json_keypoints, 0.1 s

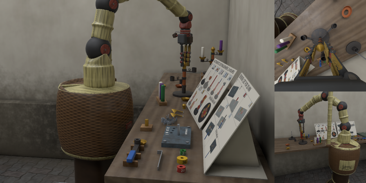R 299 571 205, 0 0 -100, 30 95 0, 30. Camera 945 -1457 499, -42 88 -22, 90 43 -1
{"arm": {"points": [299.0, 571.0, 324.6, 291.0, 547.1, 204.7, 306.0, 594.8, 204.6]}}

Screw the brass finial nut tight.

{"arm": {"points": [299.4, 571.6, 324.9, 285.1, 557.0, 205.0, 313.2, 584.1, 204.7]}}
